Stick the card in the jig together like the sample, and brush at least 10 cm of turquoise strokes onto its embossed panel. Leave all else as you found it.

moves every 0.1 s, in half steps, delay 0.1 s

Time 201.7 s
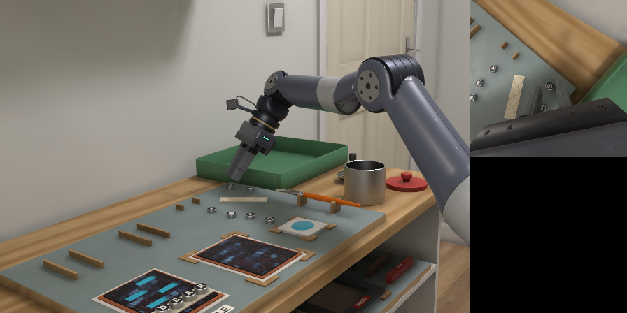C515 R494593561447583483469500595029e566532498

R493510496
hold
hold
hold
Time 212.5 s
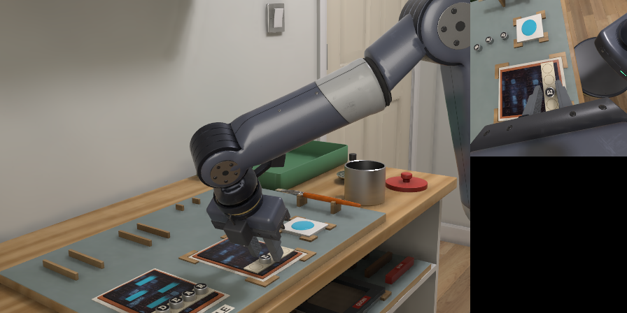C515 R511594459530583547584500446029e567505435

hold
R496486496500498500500
R491468489500494500500
R489458500500486500500
R492460523500474500500
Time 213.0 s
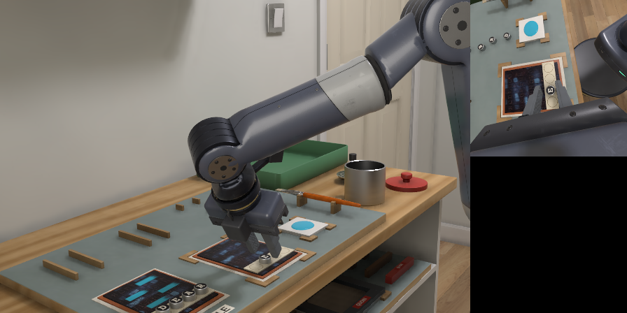C515 R509589458528583548586500449029e569504434

R496468543503464500500
R501478552503462500500
R502486559503462500500
R502490559503462500500
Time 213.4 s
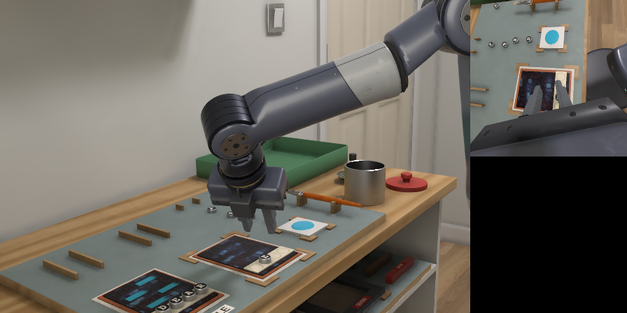C515 R508583467515583554596501473029e578502436

R502492557504464498500
R502494557504464501500
R504496555504462501500
R504498555503462500500
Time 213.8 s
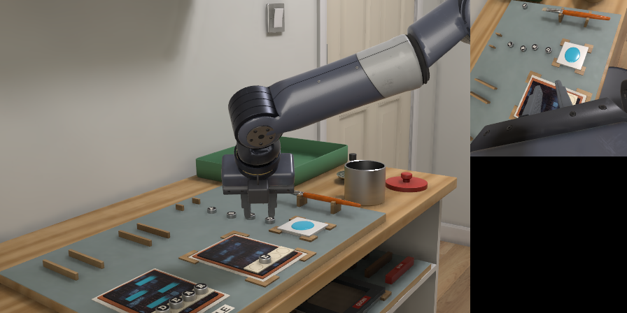C515 R509582481497581559600501504029e587500438

R502502557503462500500
R502504554504464501500
R502506554504464501500
R502508554501462501500
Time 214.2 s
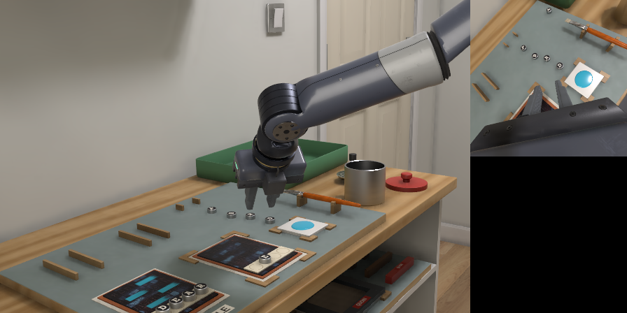C515 R509583491482580558596501529029e593499439

R504508555501462501500
R503510552504462501500
R502510548504466501500
R503508541503470500500
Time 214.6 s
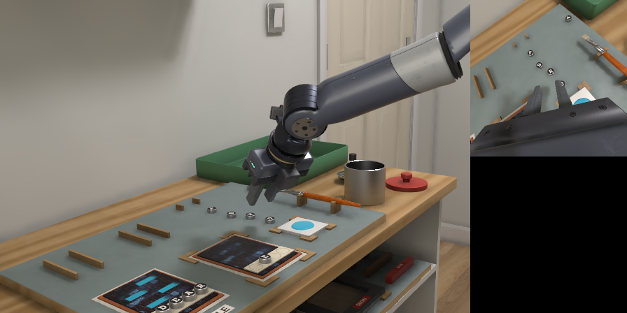C515 R510585503466579552584501554029e595499440

R502506527501480501500
R502502513
hold
hold
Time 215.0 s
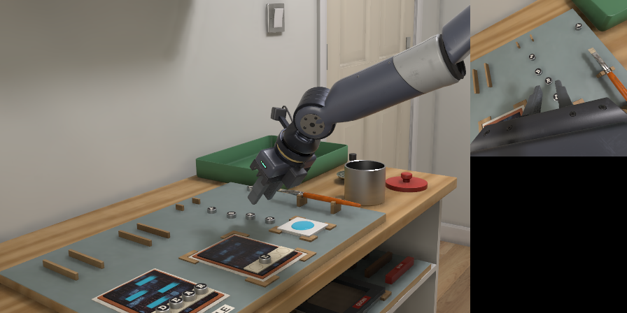C515 R510586508460578548577501564029e595499441

hold
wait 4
R492514509501500499500
R482528516
R478534521
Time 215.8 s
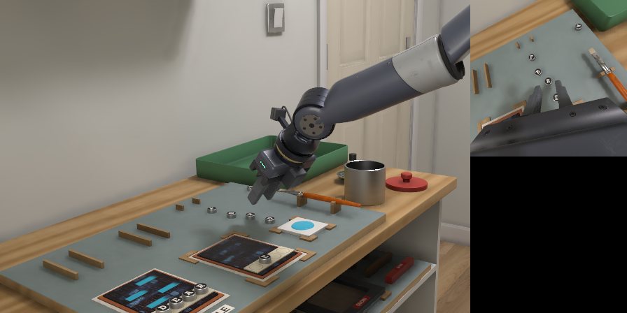C515 R508588509460578548577500564029e592499443

R480534522
R482530519
R488522513
R496510507
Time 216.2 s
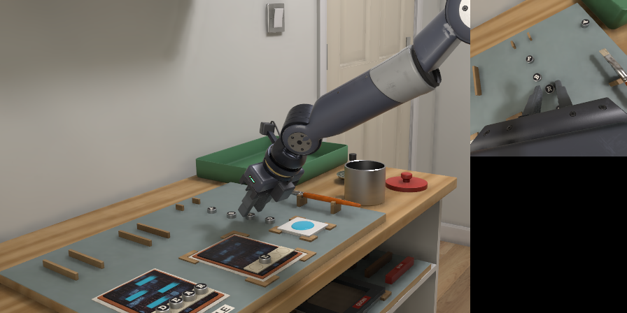C515 R504595513460578548577500563029e585501448

hold
hold
hold
R500498500500500500486
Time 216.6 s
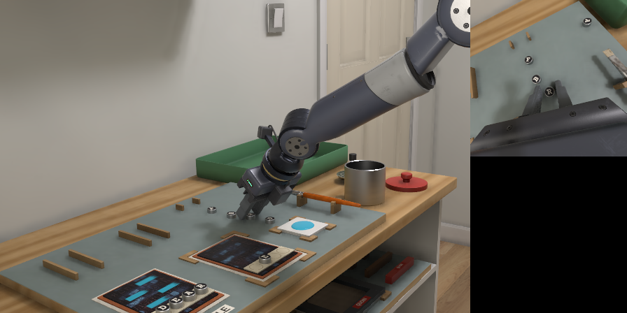C515 R504596514460578548577500563029e584501448

hold
hold
R501500499
R503488497
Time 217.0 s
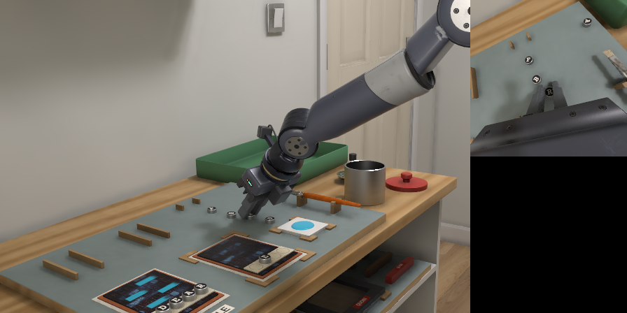C515 R504596513460578548577500563018e584501448

R503468494500500500496
R505452477500498500500
R511446450500494500500
R518454424500492500500
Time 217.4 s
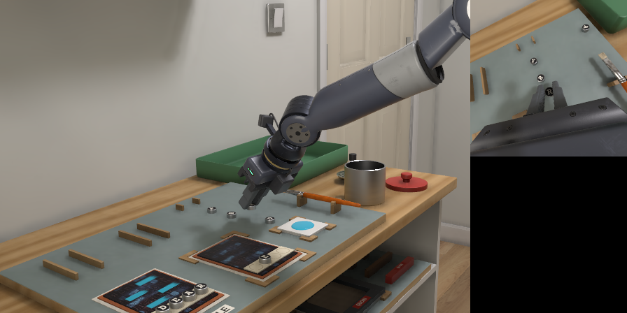C515 R505587508459578548576500565018e591499443

R523468410500490500500
R525482403499490499500
R523492401499490499500
R523500399500488500500
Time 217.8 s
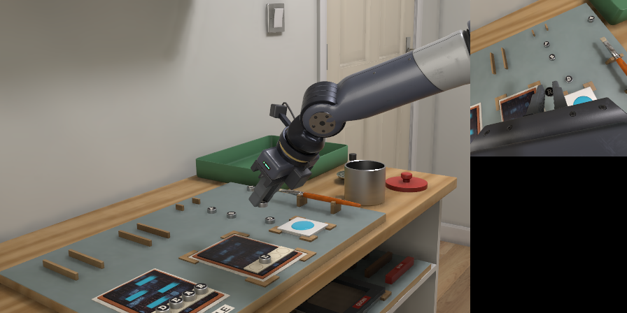C515 R510582488456578545571499570018e606499435

R524508400499488501500
R522512414497490500500
R514512434
R508508459499496499500
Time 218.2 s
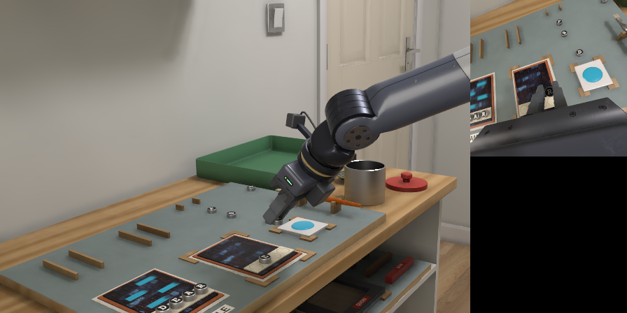C515 R515584468453578542566500575018e616500434

hold
hold
hold
R500500500
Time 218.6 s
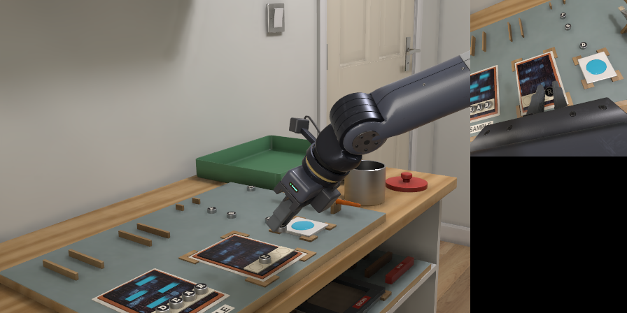C515 R515584467453578541565500576018e617500435

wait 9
R502520504
R503538506499500501500
R503542506497498500500
R504536504
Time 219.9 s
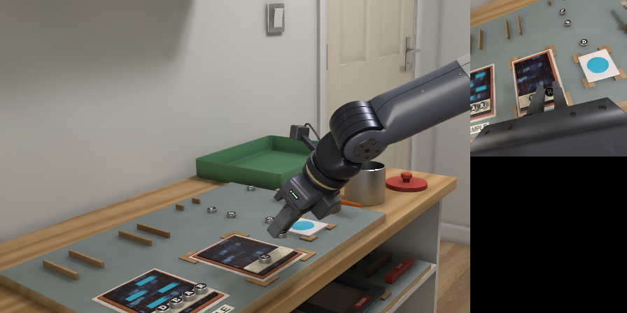C515 R515590468453578541565501576018e613499435

R503526503
R501516501
hold
hold
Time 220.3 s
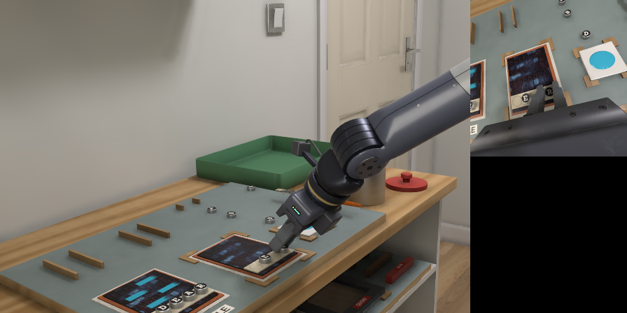C515 R516594468452578540565501576018e611499435

R500500500500500500500
hold
hold
hold
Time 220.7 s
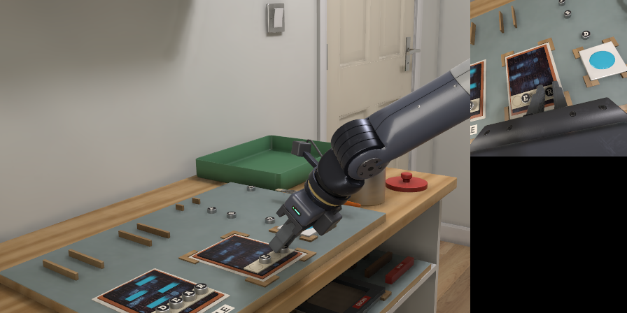C515 R516594468452578540565501576018e611499435

hold
hold
hold
hold
R500500500500500500511
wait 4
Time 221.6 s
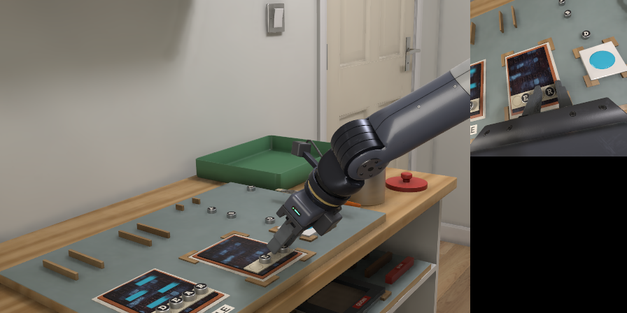C515 R516594468452578540565501576029e611499435

R507488498
R518470495500502500500
R519458518500512500500
R508456556500524500500
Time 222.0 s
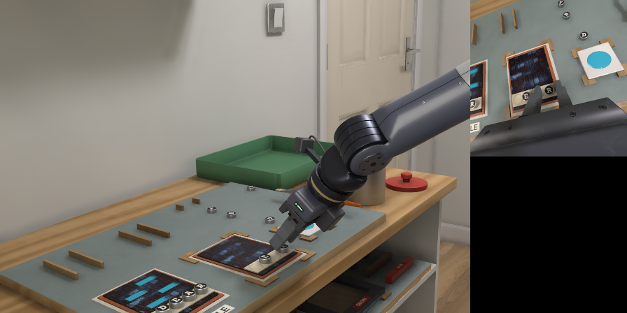C515 R518590468453578541566501575029e617500434

R496464589500532500500
R487474605500536500500
R483482610500538500500
R483486610503536500500
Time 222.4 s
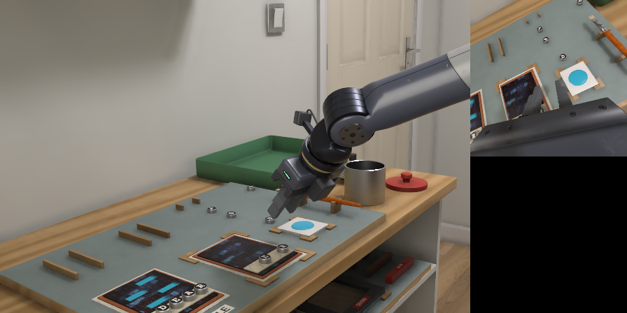C515 R517583487464578550582501557029e607499435

R486490610503536500500
R485496611503538500500
R483500612503538500500
R484504608503536500500
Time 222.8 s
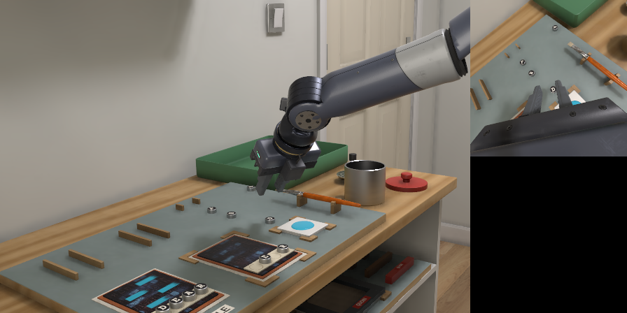C515 R513581510479578559595500532029e591499442

R486508607501536501500
R484514608501536501500
R484518605501536499500
R484518605501536499500
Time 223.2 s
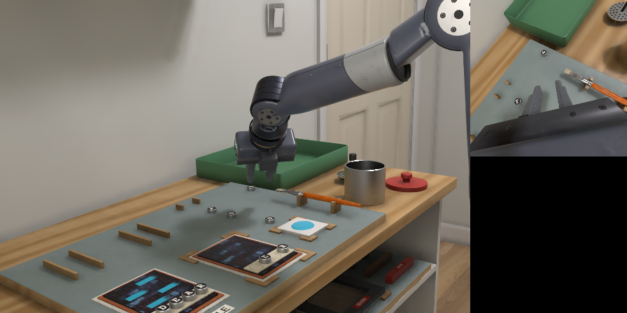C515 R510583533496578563600500506029e574505456

R487516591503530500500
R491512568503524500500
R496506540501514501500
hold
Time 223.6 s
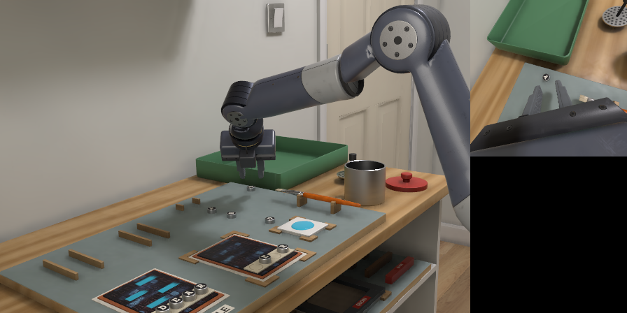C515 R507587551510577562599499485029e564512466

hold
hold
hold
hold
hold
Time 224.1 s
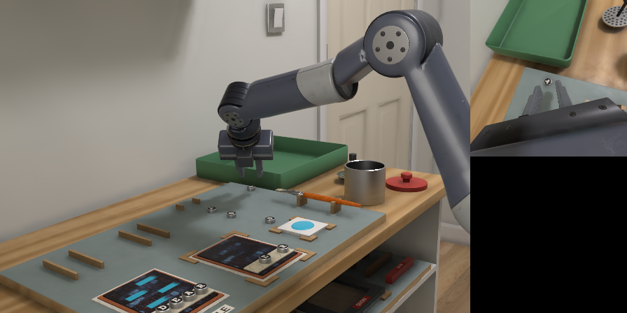C515 R507587552510577563599500485029e564512466

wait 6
R500510511
R501524523
R503532530501502499500
R503532530
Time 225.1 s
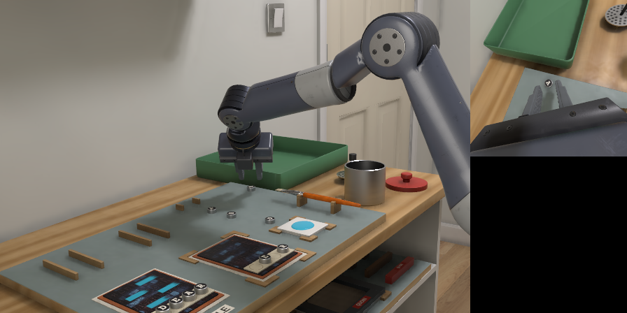C515 R507591556510577563599500484029e562515469

R504528525500500500500
R503520517
R502508507
hold
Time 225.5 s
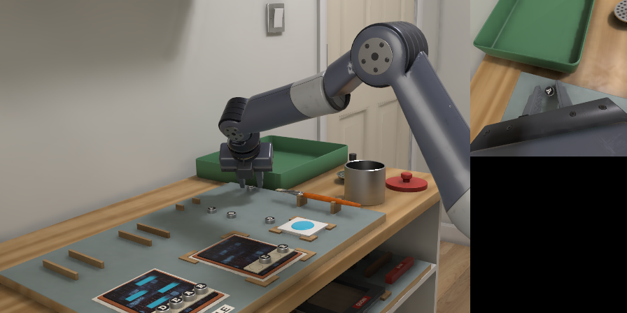C515 R508596560510577563599500484029e560517472

hold
R503498500500500500486
hold
hold
hold
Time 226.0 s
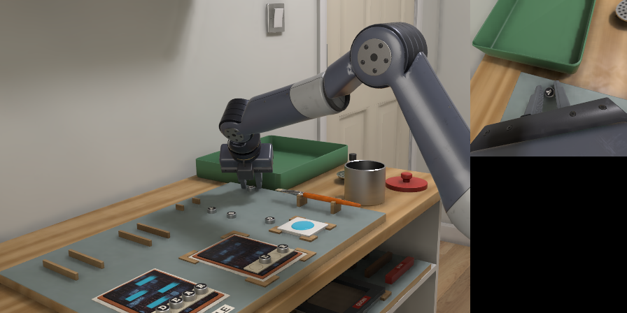C515 R508596560510577563599500484019e560517472

R501496499
R500476494500496500500
R500454489500492500496
R500450470500480500500
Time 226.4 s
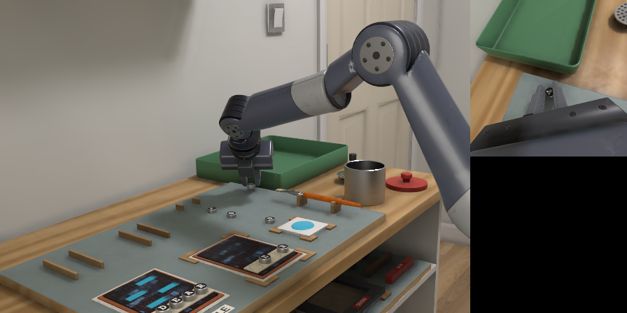C515 R507589558508577563599499489018e562515470

R501460455500468500500
R501472446500462500500
R499484448500462500500
R498488446500462500500
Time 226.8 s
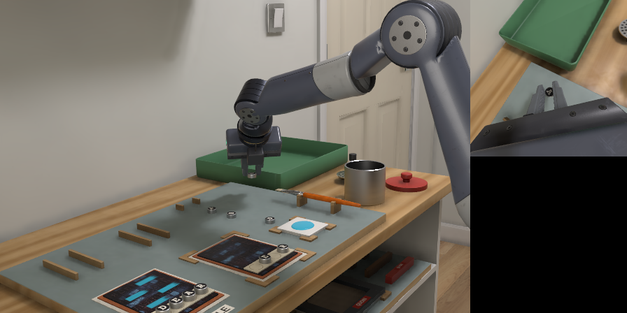C515 R507585548492577563599499513018e572507461

R499488445500462500500
R501488443500462500500
R502490445499462501500
R501490446499462501500
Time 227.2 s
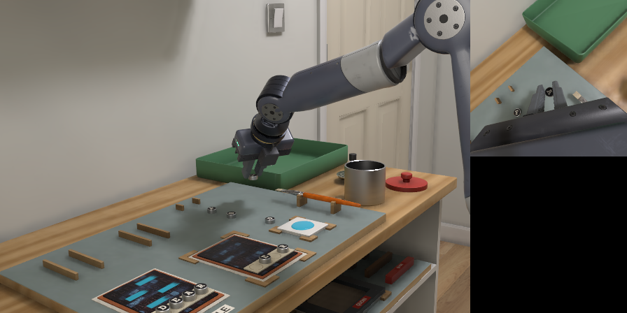C515 R507582536474577559591500541018e581502453

R501490446499462499500
R501490443499462499500
R501492443500462500500
R501494443500462500500
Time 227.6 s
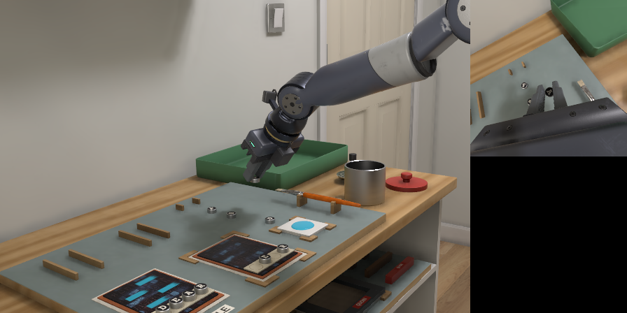C515 R507580524459577549576500565018e590500446

R501496443500462500500
R502496442500460500500
R503498443499460499500
R503500443499462499500
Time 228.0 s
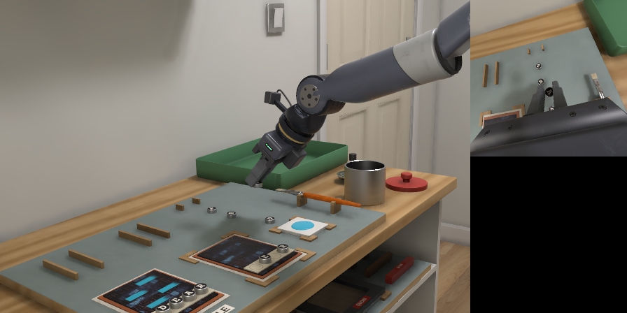C515 R507580510445577532551500586018e596499441

R502500442500462500500
R502500442500460500500
R502502442500460500500
R505504442500460500500
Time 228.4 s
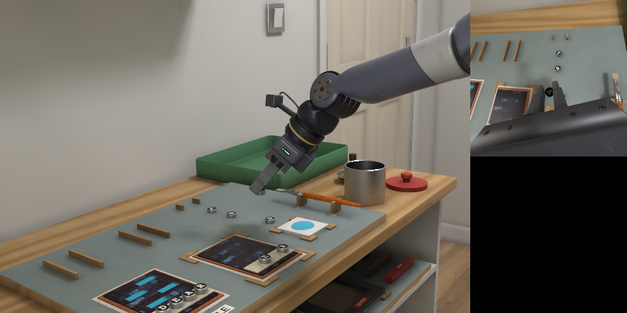C515 R508580499439577518528500596018e600499438

R506504440501460499500
R505504442501462499500
R503506440499462499500
R506508440499462499500
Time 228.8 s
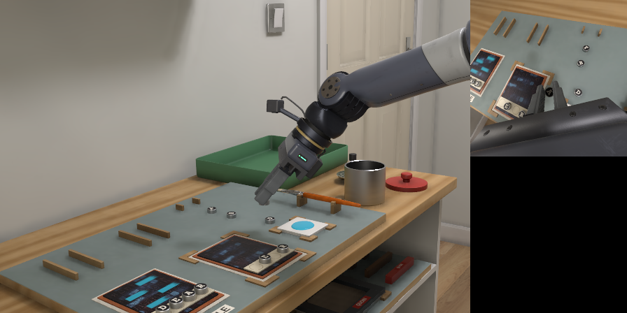C515 R509581486437577500499499600018e602499436

R506508440500460500500
R506506443500460500500
R508506442499462499500
R508508442499462499500
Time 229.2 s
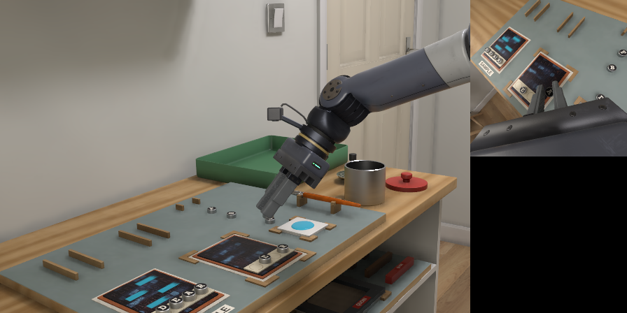C515 R510583473439577482471500596018e603499436

R508508442500462500500
R507506449500466500500
R507504460500474500500
R503502479497484500500
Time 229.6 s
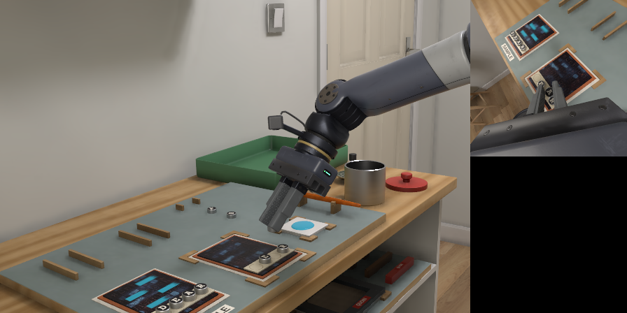C515 R511584462446578468448499585018e602499436

hold
R500500500500500500500
hold
hold
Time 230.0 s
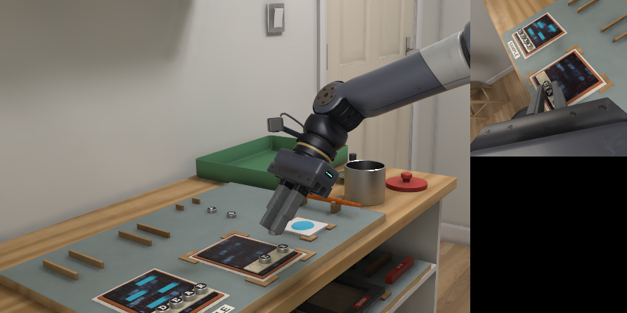C515 R512584461446577466446500584018e602499436

hold
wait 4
R500518500
R501538499
R500542497499500499500
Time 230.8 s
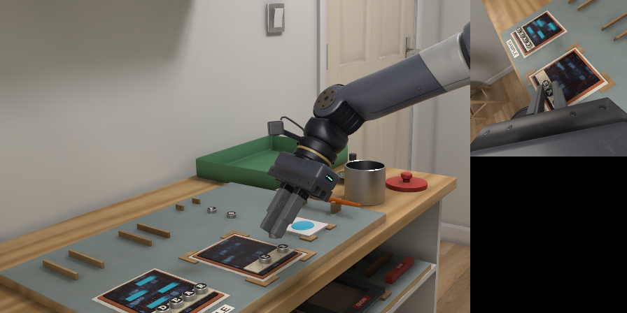C515 R512588461446577466446500584018e600499438

R500534497
R500524500
R501516501
R501508501
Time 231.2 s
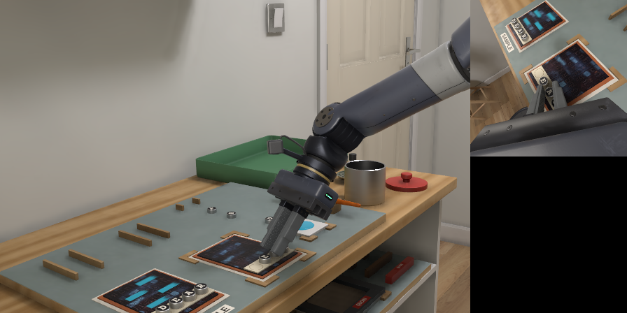C515 R511594460447577465446501584018e597499440

hold
hold
R500500500500500500500
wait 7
R500500500500500500511
hold
hold
